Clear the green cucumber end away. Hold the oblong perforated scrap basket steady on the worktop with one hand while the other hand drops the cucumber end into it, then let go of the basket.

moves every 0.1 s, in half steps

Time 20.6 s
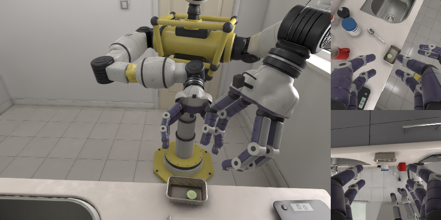C533 R523617379488542410599500487153t529410735i529589735m471589735r471410735e421594492 L539594346459589482460500592069t529548735i529453734m471452735r471548735e663514438

done
